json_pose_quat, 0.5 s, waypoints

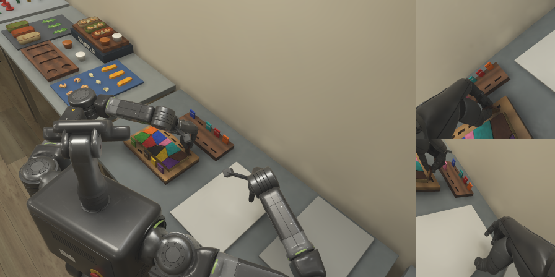R 392 -299 112, 0 1 -100, 98 18 0, 34, tips 15 13 124, 15 81 126, 6 43 74, -10 40 66, -22 39 60. L 484 9 81, 0 1 -100, -95 31 0, 2, tips 14 -36 124, 23 -50 126, 6 -54 124, -10 -41 57, -22 -41 51. Base. Camera -225 -393 986, 63 28 -73, 47 -88 6
{"right": {"position": [0.392, -0.299, 0.112], "rotation": [0.004, -0.642, -0.767, -0.002], "gripper": 0.034, "thumb": [0.015, 0.013, 0.124], "index": [0.015, 0.081, 0.126], "middle": [0.006, 0.043, 0.074], "ring": [-0.010, 0.040, 0.066], "little": [-0.022, 0.039, 0.060]}, "left": {"position": [0.484, 0.009, 0.081], "rotation": [0.002, -0.587, 0.809, 0.004], "gripper": 0.002, "thumb": [0.014, -0.036, 0.124], "index": [0.023, -0.050, 0.126], "middle": [0.006, -0.054, 0.124], "ring": [-0.010, -0.041, 0.057], "little": [-0.022, -0.041, 0.051]}, "base": [0.000, 0.000, 0.000]}

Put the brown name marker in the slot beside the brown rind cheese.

{"right": {"position": [0.392, -0.298, 0.112], "little": [-0.021, 0.039, 0.060]}, "left": {"position": [0.487, 0.008, 0.079], "rotation": [-0.001, -0.626, 0.780, -0.002], "gripper": 0.000, "thumb": [0.017, -0.047, 0.121], "index": [0.023, -0.048, 0.125], "middle": [0.006, -0.049, 0.122], "ring": [-0.010, -0.042, 0.057], "little": [-0.021, -0.041, 0.052]}}
